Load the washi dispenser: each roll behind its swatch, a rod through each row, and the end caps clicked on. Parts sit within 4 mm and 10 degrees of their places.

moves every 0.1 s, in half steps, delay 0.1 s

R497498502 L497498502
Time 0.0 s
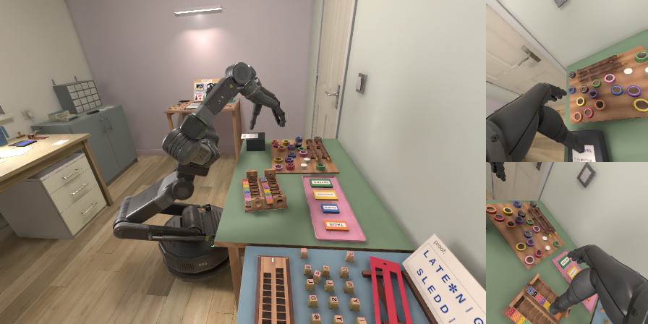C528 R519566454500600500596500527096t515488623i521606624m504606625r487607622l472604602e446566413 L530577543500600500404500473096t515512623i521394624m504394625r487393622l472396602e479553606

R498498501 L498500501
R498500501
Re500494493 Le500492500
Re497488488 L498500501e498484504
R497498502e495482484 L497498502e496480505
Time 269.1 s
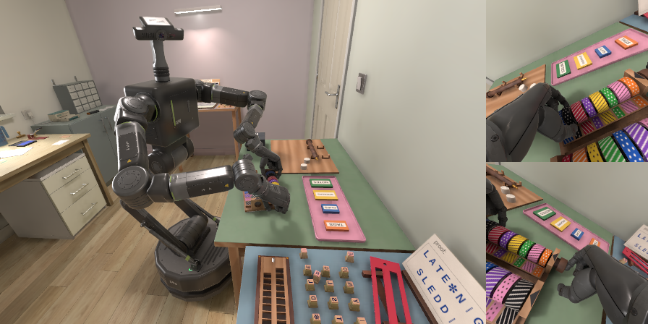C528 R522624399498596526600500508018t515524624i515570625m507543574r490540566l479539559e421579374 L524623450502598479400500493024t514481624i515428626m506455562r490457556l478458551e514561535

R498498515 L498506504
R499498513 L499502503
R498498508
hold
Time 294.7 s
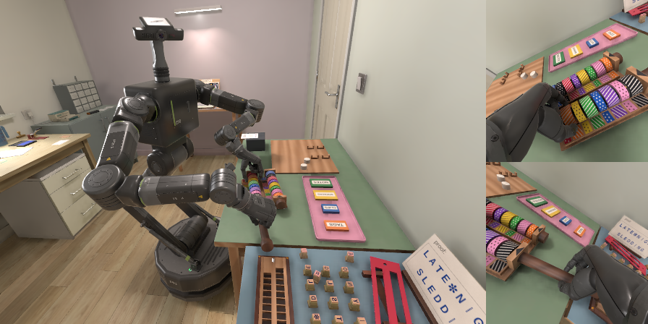C528 R508622381498597522600500507010t515530624i515564625m507545563r490543556l478541551e408574368 L504624449501598479400500493023t515480624i515427625m506457569r490460561l479460556e510571529

Lm500500497l500499498
Lm500500497r500499497l500500498
Lm500500497l500500498
hold
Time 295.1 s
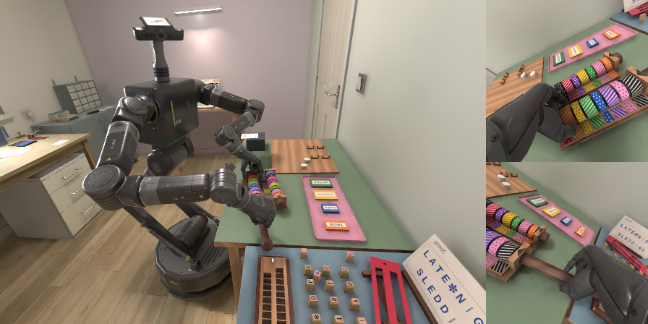C528 R508622381498597522600500507010t515530624i515564625m507545563r490543556l478541551e408574368 L504624449501598479400500493023t515480624i515427625m506457566r491460558l479460553e510571529

R498496504 Lm500499498r499499499l500499499
R497496511e499494498
R496498524e499494498
R497500537503500501500 Lm500499499r500498499l500499499
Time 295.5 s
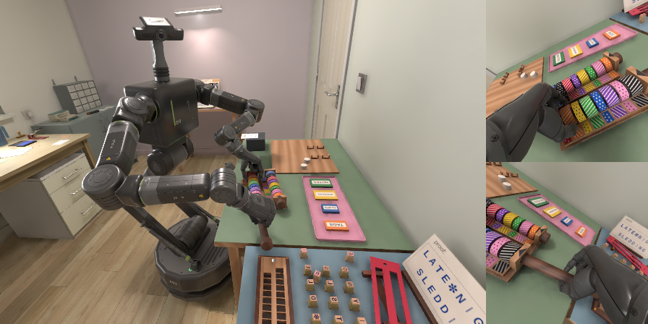C528 R508622383498598522600500507010t515530624i515564625m507545563r490543556l478541551e407573368 L504624449501598479400500493024t515480624i515427625m506456563r490459557l478459552e510571529

R495504548506500501500
R496504554507500500500
R496502554
R495500553504500500500
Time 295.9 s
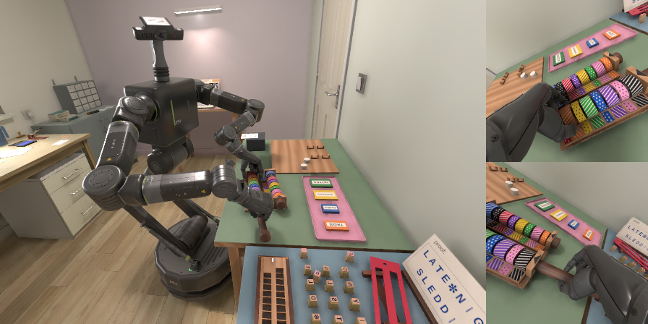C528 R508623393498597526600500507010t515530624i515564625m507545563r490543556l478541551e407575369 L504624449501598479400500493024t515480624i515427625m506455562r490457556l478458551e510571529

R495500553
R495498545503500501500
R496498535
R497498521
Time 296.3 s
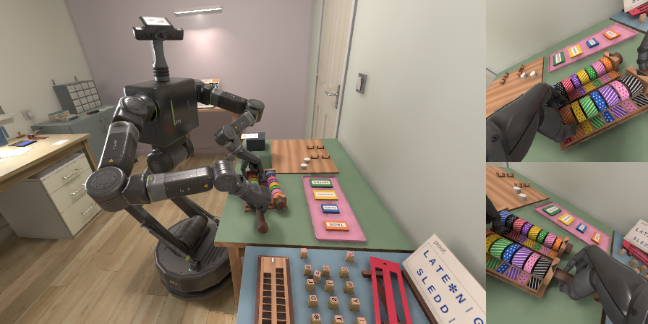C528 R507624401498596527600500507010t515530624i515564625m507545563r490543556l478541551e407576369 L504624449501598479400500493024t515480624i515427625m506455562r490457556l478458551e510571529

hold
hold
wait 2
Rt500509498i501492498
Rt500503499i500497499
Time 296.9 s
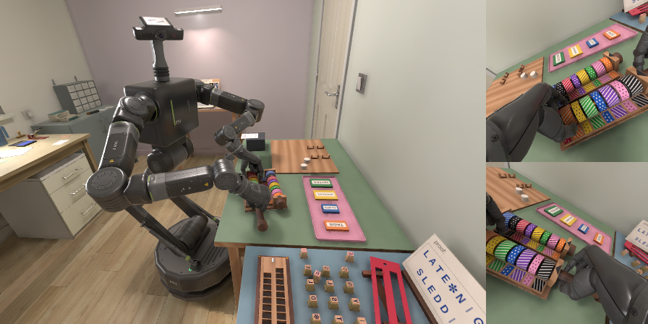C528 R507624403498596528600500507010t515530624i515564625m507545563r490543556l478541551e408576369 L504624449501598479400500493024t515480624i515427625m506455562r490457556l478458551e510571529

Rt500499500i500501500
Rt500499500i500501500
Rt500498500i500502500
Rt500498500i500502500
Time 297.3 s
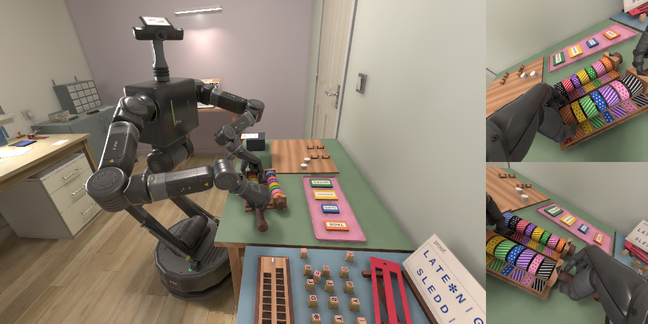C528 R507624403498596528600500508012t515528624i515566625m507545563r490543556l478541551e408576369 L504624449501598479400500493024t515480624i515427625m506455562r490457556l478458551e510571529

Rt500497500i500503500
Rt500497500i500502500m500499503r500499502l500499501
Rm500498507r500499504l500499503
Rt500498500i500501500m500498507r500497505l501497504
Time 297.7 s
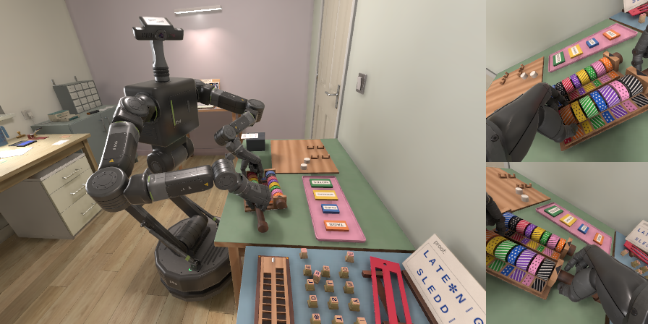C528 R507624403498596528600500508017t515525624i515569625m507545564r490542557l478541551e408576369 L504624449501598479400500493024t515480624i515427625m506455562r490457556l478458551e510571529

Rm499499507r500499506l501499505
Rm499500502
R498496501m500500502r500500504l500500503
R500488496m500500502r500500502
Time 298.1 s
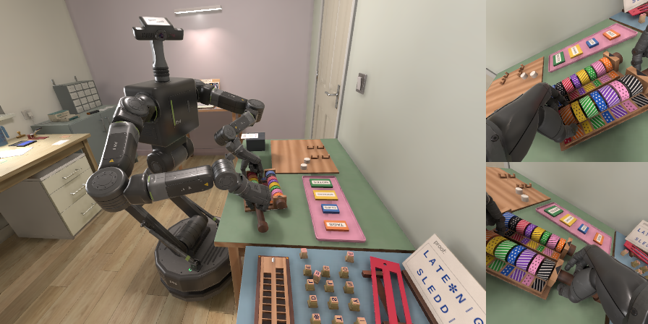C528 R507624403498596528600500508018t515524624i515570625m506543571r490541563l479539557e408576369 L504624449501598479400500493024t515480624i515427625m506455562r490457556l478458551e510571529

R500476488r500500502l500500502
R500464469m500500502 L497498502
R497458450m500501502r500500501
R492468427m500501501
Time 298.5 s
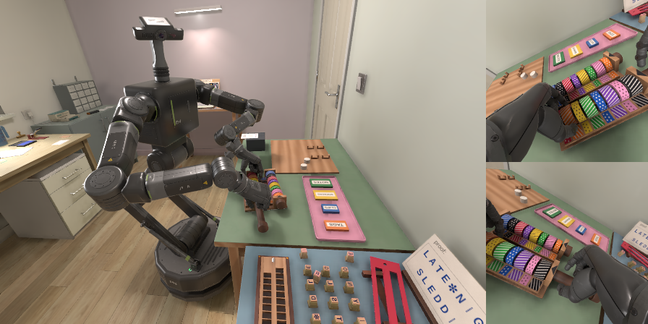C528 R507619398498596528600500507018t515524624i515570625m506543573r490540566l478539559e407574368 L504624449501598479400500493024t515480624i515427625m506455562r490457556l478458551e510571529

R485484412
R484494404497500499500
R483500409
R489518438497500499500
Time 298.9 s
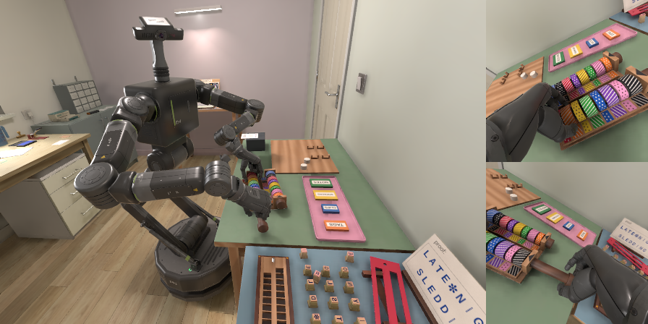C528 R505616382498596527600500508018t515524624i515570625m506543574r490540566l478539559e404571367 L504624449501598479400500493024t515480624i515427625m506455562r490457556l478458551e510571529

R491538468
R497542492e499508503
R498534501
R499516513
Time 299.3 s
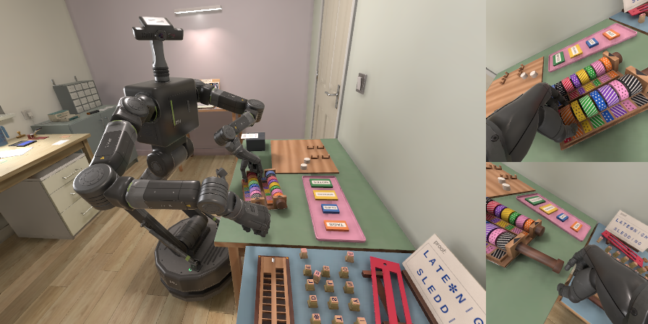C528 R503623373498596526600500508018t515524624i515570625m506543574r490540566l478539559e404572367 L504624449501598479400500493024t515480624i515427625m506455562r490457556l478458551e510571529

R498506523
R496494531
R496490538
R496490543
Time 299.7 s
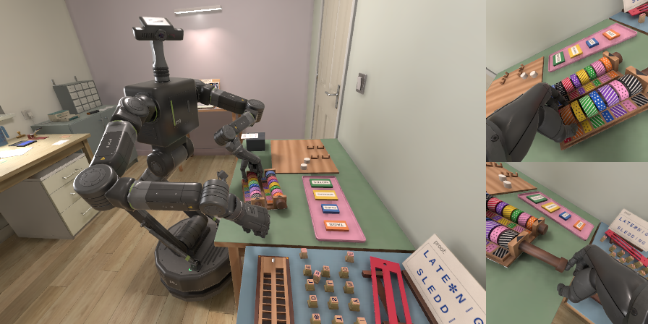C528 R503625378498597526600500508018t515524624i515570625m506543574r490540566l478539559e402572367 L504624449501598479400500493024t515480624i515427625m506455562r490457556l478458551e510571529

R496494550
R495496553
R495496555 L499496503
R495496553
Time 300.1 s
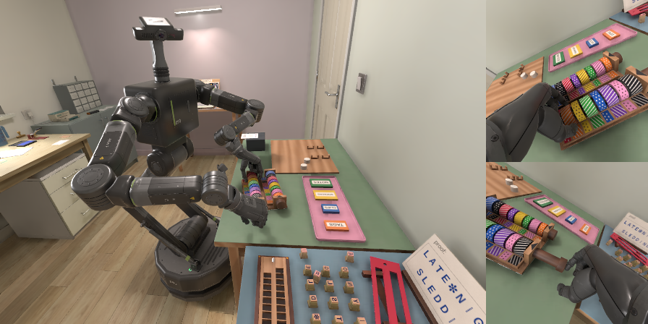C528 R502624386498597526600500507018t515524624i515570625m506543574r490540566l478539559e402573367 L504624449501598479400500493024t515480624i515427625m506455562r490457556l478458551e510571529

R496498550 L499494503
R497498540 L499494503
R497496533 Lt500488498
R498496520
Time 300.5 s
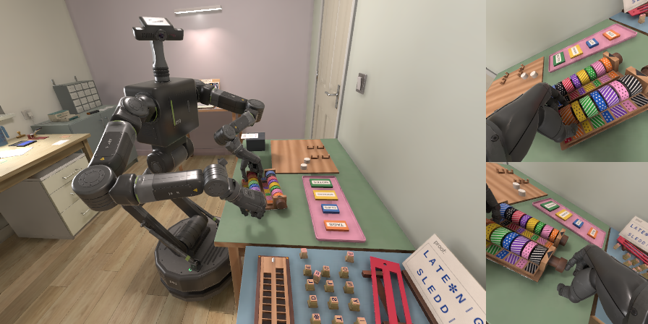C528 R501624395498597526600500507018t515524624i515570625m506543574r490540566l478539559e402573367 L504624449501598479400500493024t515480624i515427625m506455562r490457556l478458551e510571529

R497498511 L499496503
R499498506
R499496506
R499496506 L499496503
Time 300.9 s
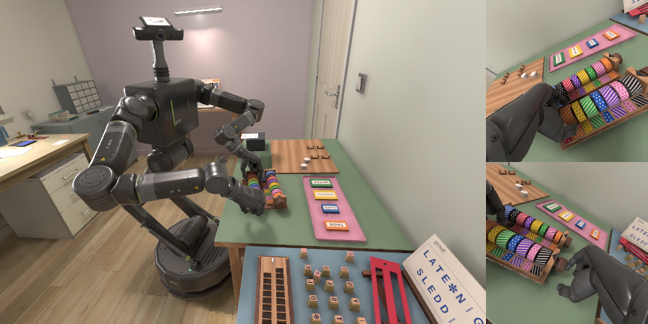C528 R501624397498597526600500508018t515524624i515570625m506543574r490540566l478539559e402574368 L504624449501598479400500493024t515480624i515427625m506455562r490457556l478458551e510571529

L499494503
R499498506
R499498506
hold
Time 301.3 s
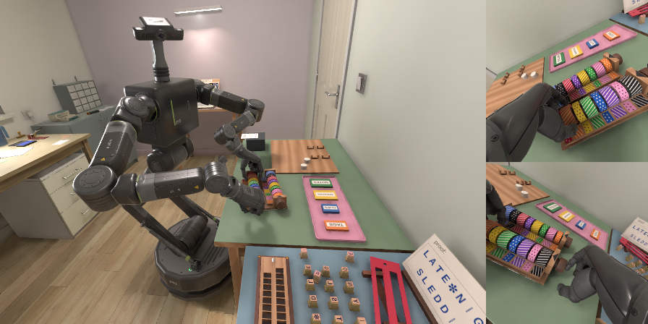C528 R501624398498596526600500507018t515524624i515570625m506543574r490540566l478539559e402574368 L504623449501598479400500493024t515480624i515427626m506455562r490457556l478458551e510571529

Ri500500501
hold
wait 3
R498498508 L499500503
R499498513 L498504504
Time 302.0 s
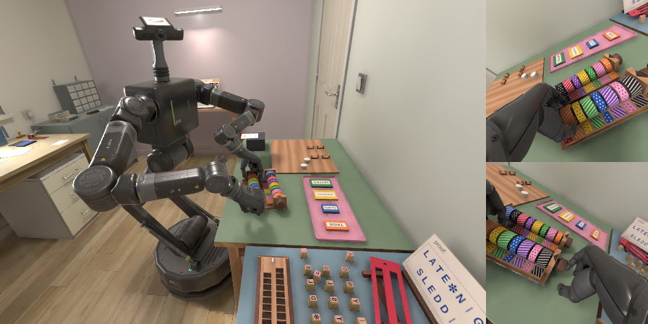C528 R501624398498596526600500507018t515524624i515570626m506543574r490540566l478539559e402574368 L504623449501598479400500493024t515480624i515427626m506455562r490457556l478458551e510571530

R498498515i500500499 L498504504
R499498513
L499500503
hold
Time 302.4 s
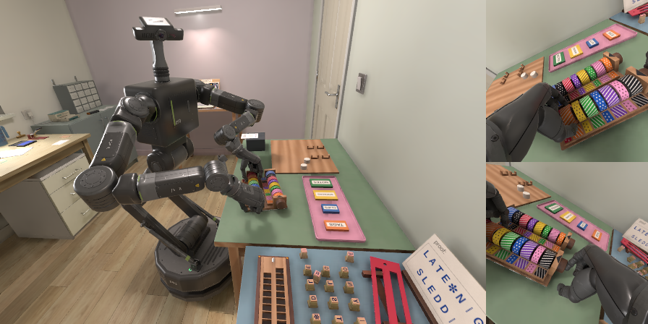C528 R501624400498597526600500507018t515524624i515570625m506544574r490540566l478539559e402574368 L504624449501598479400500493024t515480624i515427626m506455562r490457556l478458551e510571530

R499496506
hold
hold
R500496496t500505500i500495500 Lt500494499i501506499
R501496487t500511500i501490500 Lt500501500i500501500
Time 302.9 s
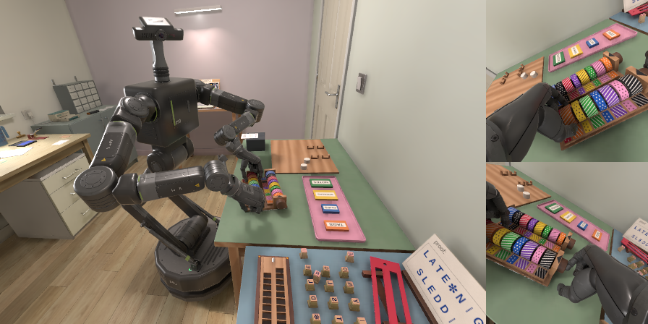C528 R501624400498597526600500507018t515524624i515570625m506544574r490540566l478539559e402574368 L504624449501598479400500493024t515480624i515427626m506455562r490457556l478458551e510571530

R513498483t500511500i501489500 Li500499500
R525500484t501503499i501497499 L498496501t500501500i500498500
R531500492t500499500i500499500 L498482501t500502500i500498500
R526498500t500499500 L499460503t500503500i500497500
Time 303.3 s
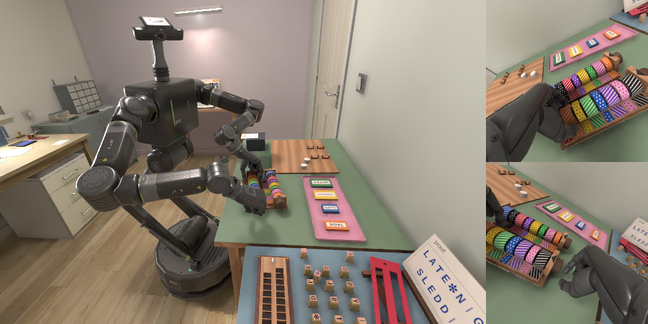C528 R505624397498596526600500508004t515533624i516561625m506544574r490540566l478539559e406575369 L504624449501598479400500493027t515482624i515425626m506455562r490457556l478458551e510571529

Rt500505499i500495499m500500499r500500499 L499430503t500505500i500495500m500501504r500501504l501502502e510462494
R502498503t500501500i500499500m499500500r500500501 L505412504502500499500t500503500m500502507l500501503e513450494
Rr500500501 L537428517513502499500m500501508r500502507l501502506e516446507
Rt500503499i500497499m500500499r500500499 L572464532526506500500m500500507l500501504e515456524
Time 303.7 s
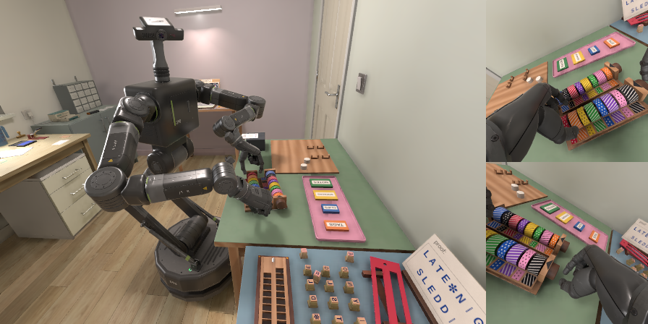C528 R507624397498596526600500508002t515534624i516559625m506544574r490540566l478539559e407576369 L505610450502598480400501493033t515486624i515420626m506456567r490458559l478459553e513562529

R501498502t500499501i500500501m501500500r500500499 L599490544533506500500m500500505r500499503e514460529
Rt500502500i500498500 L605502547535508499500r500500502l500500502e510464524
Rt501506498i501494498m500500498r500500498l501500498 L606508549539508499500r500500502
Rt500501500i500499500m500500501r500500501l501500500 L604508548539508499500m500500501l500500502
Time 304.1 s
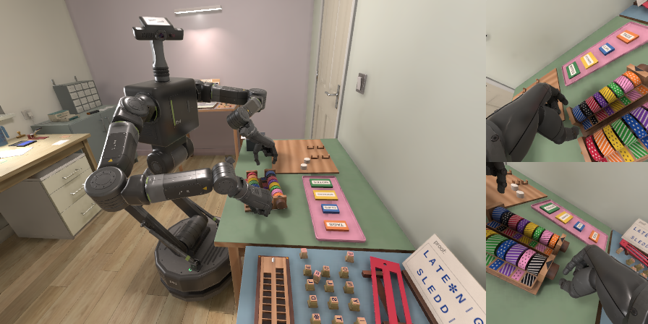C528 R507625397498596526600500508001t515535624i516558625m507544574r490540565l478539559e407576369 L524609459501600504400501498033t515486624i515420626m506457574r490459564l478460557e515555535

Rt500503499i500497499m499500500r500500501 L605508547537508498500r500501501
Rt500505499i501495499m500500498r500501498l500500498 L605510547537508498500r500501501
Rt500498501i500502501m500500501r500500501l500500501 L605510547537508498500
Rt500501500i500499500m500499500r500500499l500500501 L601512545537508498500l501501501e497488476
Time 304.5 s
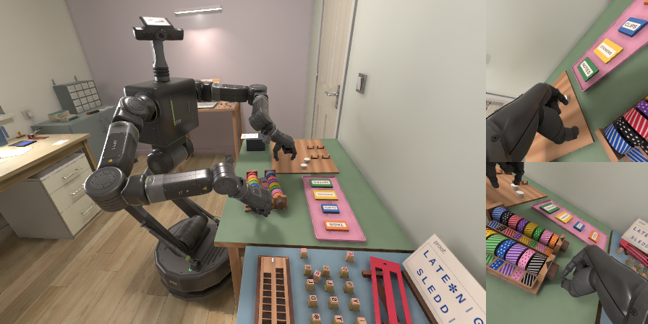C528 R507624397498596526600500508000t516539623i517553624m506544573r490540565l479539558e407576369 L544611468502596527400501503033t515486624i515420626m506457574r490460566l478460559e515552535

Rt499496501i499505501m500500502r500500502 L590526542534508498500e495498473
Rr500500501 L576540535527508497500
L551556525518506498500
L527560513511504498500
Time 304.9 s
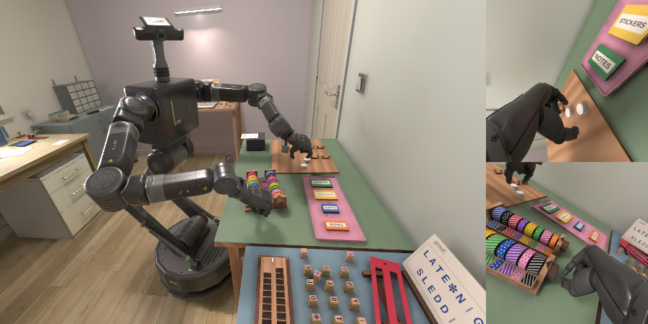C528 R507624397498596526600500508000t515537624i516557625m506544574r490540566l479539559e407576369 L563615477504587549400500509033t515486624i515420626m506457574r490460566l479461560e514552530

L508556505
L501544502
L498524501
hold
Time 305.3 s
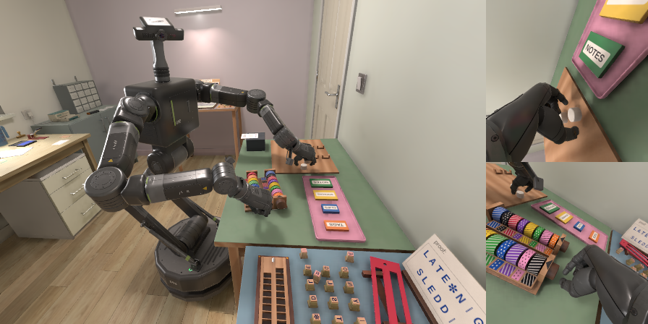C528 R507624397498597526600500508000t515536624i516558625m506544574r490540566l479539559e407576369 L567626479505585553401500510033t515486624i515420626m506457574r490460566l479461560e513559527

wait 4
R498498501
hold
hold
Lt500495500i500505500
hold
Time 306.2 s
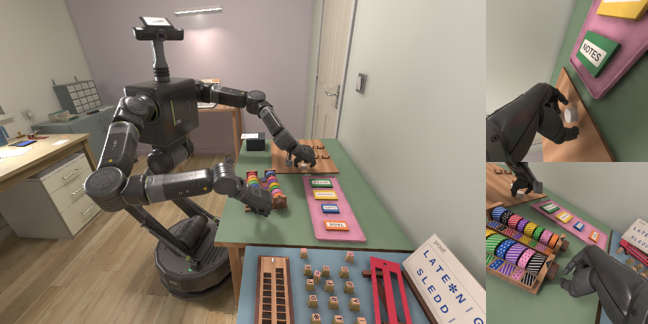C528 R507624397498596526600500508000t515536624i516558625m506544574r490540566l479539559e407576369 L566628479506585553401500510033t515486624i515420626m506457574r490460566l479461560e512560526

Lt500495500i500505500
Lt500496500i500506500
Lt500496500i500506500
Li500506500
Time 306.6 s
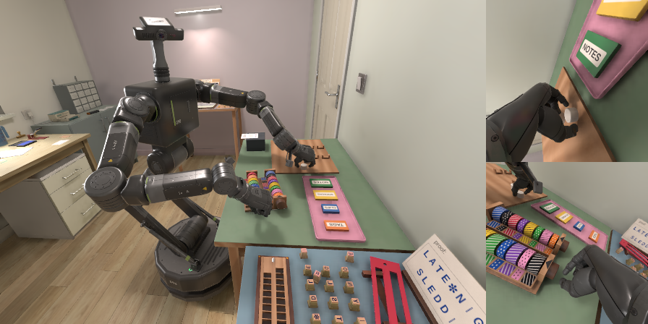C528 R507624397498596526600500508000t515536624i516558625m506544574r490540566l479539559e407576369 L566628479506585553401500510025t515481624i515426626m506457574r490460566l479461560e512559526

Lt500496500i500506500
Lt500496500i500506500
Lt500496500i500506500
Lt499500500i500502499
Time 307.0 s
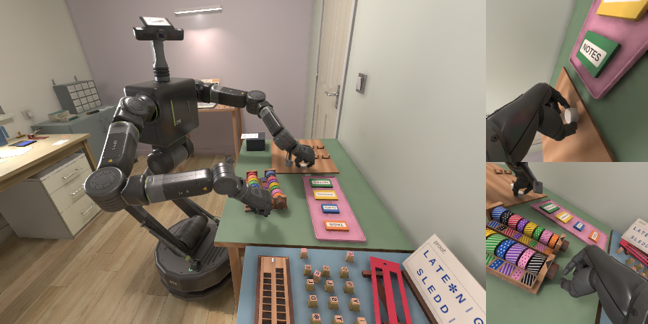C528 R507624397498596526600500508000t515536624i516558625m506544574r490540566l479539559e407576369 L566628479506585553401500510017t515477624i515433626m506457574r490460566l479461560e512559526

Lt500496499i501506498m500500499r500500499l500499499
Lt500490498i501511497m500500497r500500497l500500498
Lt501486497i501513497l501500497
Lm500500497r500500497l501500497
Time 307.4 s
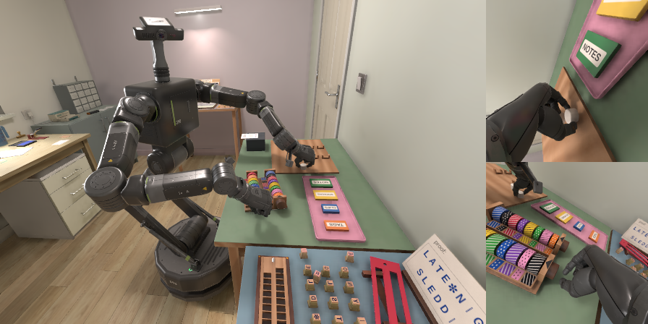C528 R507624397498596526600500508000t515536624i516558625m506544574r490540566l479539559e407576369 L566628479506585553401500510016t515477624i515435625m506456573r490460565l479461559e512560526

Lt501485497m500500497r500500497
Lt501486497m500500497r500500497l500500497
Li502513496m500500497r500500497
hold
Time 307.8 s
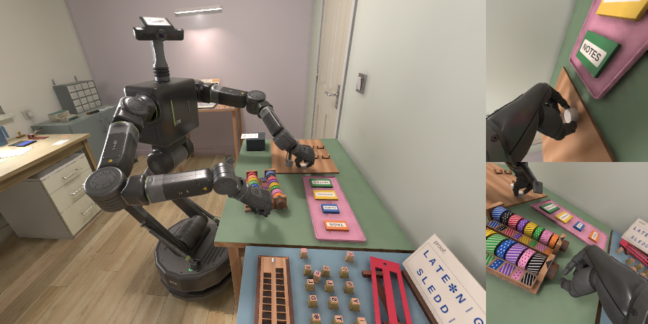C528 R507624397498596526600500508000t515536624i516558625m506544574r490540566l479539559e407576369 L566628479506585553401500510014t515475624i515435626m506456569r490460561l479461555e512560526

Lm500500497r500499497l500499498
hold
L499490503t501487497m500500497l500499498
L498474504m500500497r499499499
L493450504496498500500
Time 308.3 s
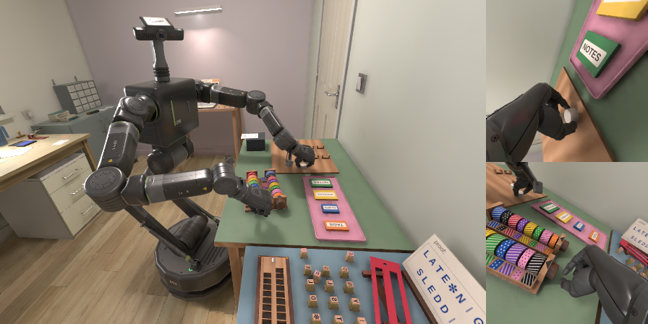C528 R507625397498596526600500508000t515536624i516558625m506544574r490540566l479539559e407576369 L566627479506585553401500510014t515476624i515436625m506456565r491459558l479460552e512559527

L483426503488498500500e515454531
L469422503481498500500m500499499r500499499l500499499
L453434504469498500500
L443458503463496502500
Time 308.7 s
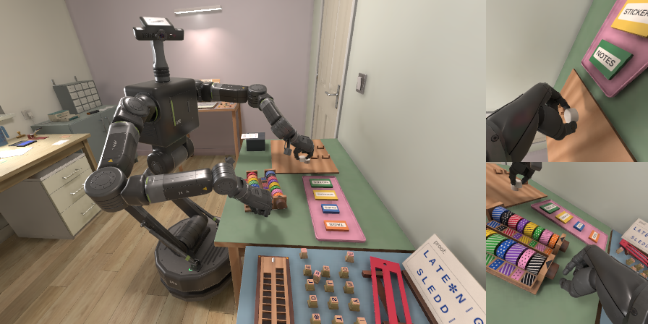C528 R507624397498596526600500508000t515536624i516558625m506544574r490540566l479539559e407576369 L562614479506589545400501509015t515476624i515436625m506456563r490458557l478459551e516550537

R499498503 L443474503461496501500
L443486503461496501500
L443492503461496501500
L446494504461496501500e496512561
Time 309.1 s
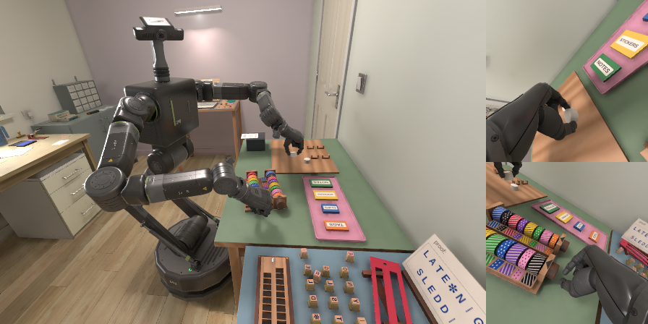C528 R507625397498596526600500508000t515536624i516558625m506544574r490540566l479539559e407576369 L552609478505597522400503507015t515476624i515436625m507455562r490458556l478459551e517551548

L446496504461496501500
L446494504461498501500
L446496504462498503500
L447496505462496503500
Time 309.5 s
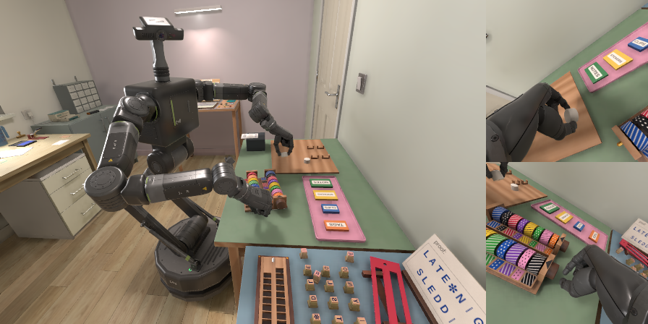C528 R507625397498596526600500508000t515536624i516558625m506544574r490540566l479539559e407576369 L539608477504599491400504503015t515476624i515436625m507455562r490458556l478459551e515556563

L448498504462496500500
L446498504461496501500e482526549
L446498504461498501500e479528546
L446498504461498501500e478530544
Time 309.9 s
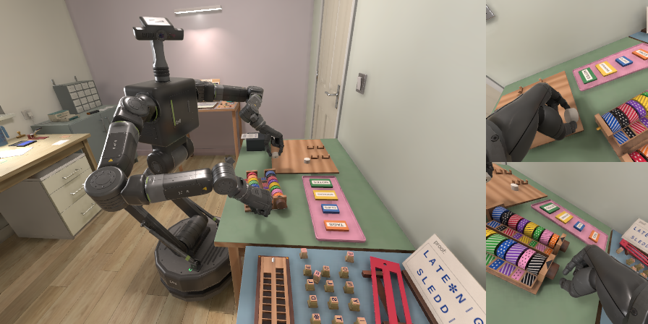C528 R507625397498596526600500508000t515536624i516558625m506544574r490540566l479539559e407576369 L530608476504595468400504500015t515476624i515436625m507455562r490458556l478459551e512560571

L444500502462496500500
L444498502461496501500
L443500500461498501500
L444504502460498500500
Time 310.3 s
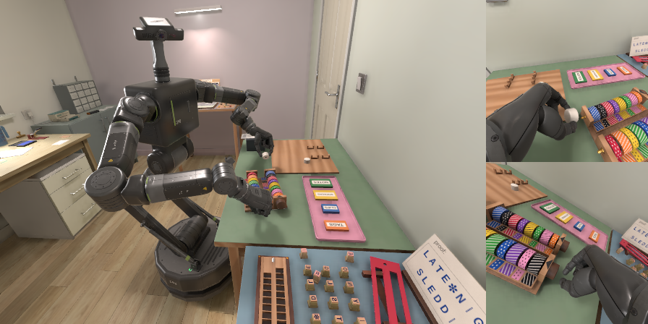C528 R507625397498596526600500508000t515536624i516558625m506544574r490540566l479539559e407576369 L519608475505582443400503496015t515476624i515436625m507455562r490458556l478459551e507567579

L442512501460496500500e464550530
L443528500462496500500
L448546500465496501500
R499498506 L460564500474498500500
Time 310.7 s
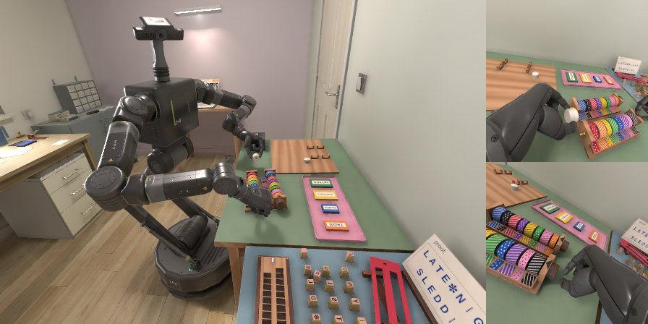C528 R507624397498597526600500508000t515536624i516558625m506544574r490540566l479539559e407576369 L508610474506564423400502493015t515476624i515436625m507455562r490458556l478459551e500578585

R499498510 L475572502484500501500e465546508
R498498515 L489562493493500500500
R499498517 L498540482
R499498513 L502518480
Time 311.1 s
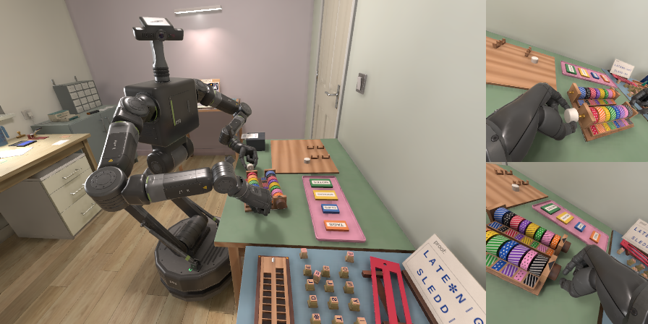C528 R507624399498597526600500508000t515536624i516558625m506544574r490540566l479539559e407576369 L502624473507553415400500492015t515476624i515436625m507455562r490458556l478459551e493589585

L503506489
hold
R499498503
hold
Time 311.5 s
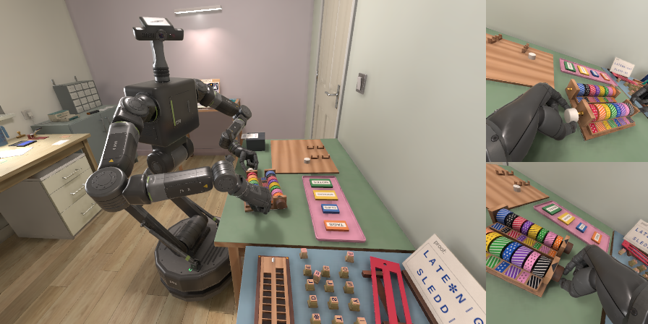C528 R507624400498597526600500508000t515536624i516558625m506544574r490540566l479539559e407577369 L502625471507553416400500492015t515476624i515436625m507455562r490458556l478459551e493590584

hold
R499498506 L503496498503504501500
R500498507t501504499i501496499m500500499r500500499l500500499 L506496494504508500500
R500498507m500500497r500500497l500500497 L506496491
R500498507500502500500t501504499 L503498489503504501500
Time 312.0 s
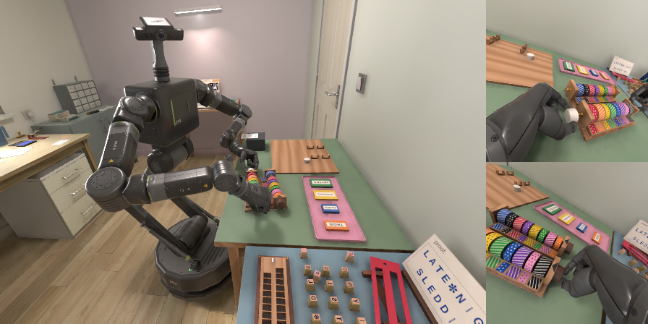C528 R507624400498597526600500507000t514536624i516558625m506544574r490540566l479539559e407577369 L503625470505555416400500495015t515476624i515436625m507455562r490458556l478459551e494589584

Rt501504499i501496499m500500497r500500497 L501498490
R499498506500500500500t501504499i501495499m500500497r500500497l501501498 L501498490
Rt501504499m500500497l501501498
Rm500500497r500500497l501501498 Li502512497r500499499
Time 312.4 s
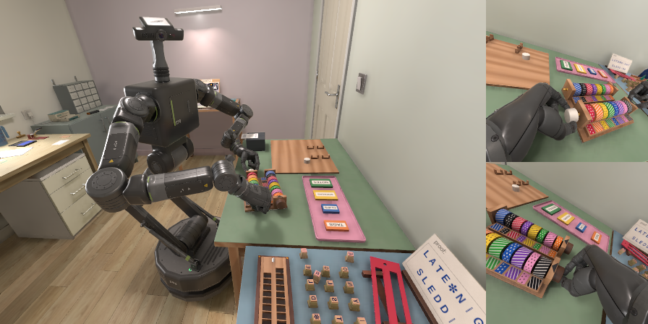C528 R507625400499597526600500506000t515540623i516556625m506544570r490540562l479540556e407577369 L503625468503556417400500497015t515476624i515436625m507455562r490458556l478459551e495589582

Rt500501500i500497499m500500497r500501498l500500498
Rt500499500i500499499
R497498507t501498501i500500499m500500499l500500501 Lt501486496
Rt501497501i500501500m500500502r500500501
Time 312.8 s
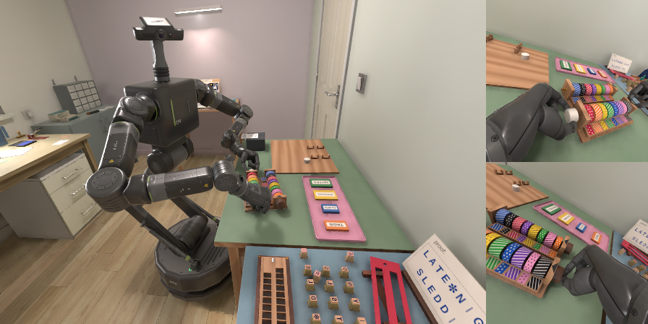C528 R507625400498597526600500507000t515541623i516555625m507544567r490541559l479540554e407577369 L503625467503556417400500497015t515476624i515436626m507455562r490457556l478459551e495589581

Rm500500503r500500502l500500502
Rt501500500i500498500 L500498500
Rm500500501 L500498496
Rt500499501i500499500 L500498493
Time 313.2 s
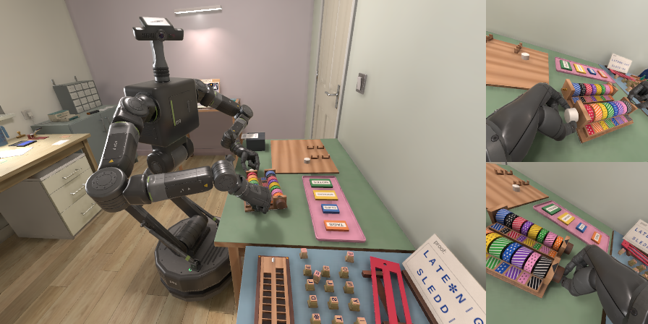C528 R507624400498597526600500507000t515540623i516556625m507544569r490541561l478540556e407577369 L503625467503556417400500497015t515475624i515435626m507455562r490457556l478459551e495590581

Rt500498501
Rm500500501r500500501l501500501
Rt501497500i500501500r500500502
Rm500500502l500499501
Rl500499501
